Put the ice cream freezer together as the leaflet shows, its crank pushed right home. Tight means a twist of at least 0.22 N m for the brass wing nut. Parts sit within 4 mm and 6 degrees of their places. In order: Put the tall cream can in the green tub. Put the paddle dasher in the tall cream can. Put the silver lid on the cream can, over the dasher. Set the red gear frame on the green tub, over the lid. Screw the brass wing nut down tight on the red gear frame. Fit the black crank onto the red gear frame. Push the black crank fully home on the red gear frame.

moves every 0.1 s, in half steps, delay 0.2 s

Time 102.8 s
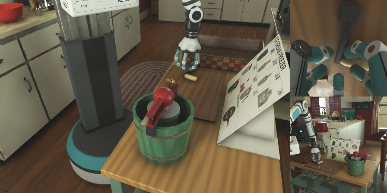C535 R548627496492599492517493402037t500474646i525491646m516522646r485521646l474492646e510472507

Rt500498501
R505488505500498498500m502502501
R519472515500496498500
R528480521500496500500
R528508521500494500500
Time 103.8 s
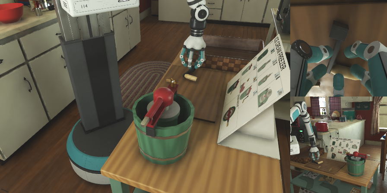C535 R556627501492599491522493403038t500473647i526492647m516522646r484522647l474492647e512475511

hold
R498518500
R496538499t500502500i498500500m499499500r501498500l502500500
R496542499t500505500i495501500m497497500r503496500l505501500
R498532500
R498516500t500505500i495502500m497496500r504495500l505502500
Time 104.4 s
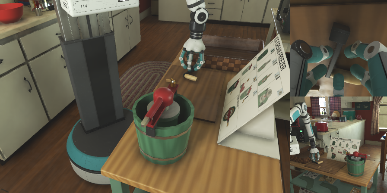C535 R555631501492599491522493403038t500473647i526492647m516522646r484522647l474492647e513478510

Rt500501500i495502500m497496500r504495500l505502500
Rt500499500i495502500m497496500r504495500l505502500
R498498501i494501500m497496500r504495500l501500500
Ri494501499m497496500r504494499l500500499
Ri493501499m497496500r504493499
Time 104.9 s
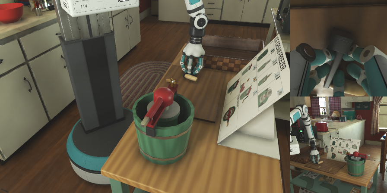C535 R555636500492599491522493403026t500477647i520494647m512517647r489516647l480493647e515482510

Ri494502499m497496500r503493499
Ri494501500m497496500r503494499
Ri494501500m497495500r503493499
Ri494501500m497495500r504492501
Ri492502501m496495499
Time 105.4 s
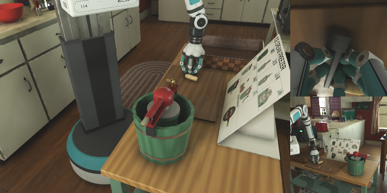C535 R555636500492599491522493403018t500476647i513497647m508512647r494511648l479492647e515482510

Ri492502501m494493501
Rt500504498i490503497m493491498r505491495l505503498
Rt500511495i485505488m490487489r511484488l514507493
Rt500516492i477507480m485480480r516478481l521510488
Rt500518491i476508478m485479478r518477479l522511486
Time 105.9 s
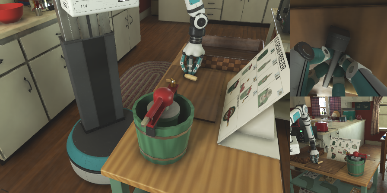C535 R555636500493599491522493403014t500475647i508497651m507509652r495507651l479491647e515482510

R498494500i476508481r517477482
R498476500i477507483m485479482l520512487
R497454497500502500500l519513488
R484430488504506501500t500514493m485479482r516477482
R472418473508512502500
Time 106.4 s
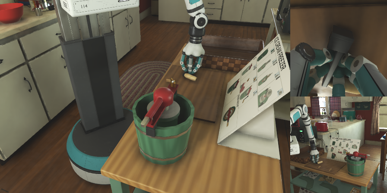C535 R555634500492599491522493403009t500479646i507498647m506508648r496505650l482491646e514480510

R453428454509520504500
R437450438513524507500
R429470427515528508500i477506483r516476481l518514488
R427480425517532508500
R426482425519534507500
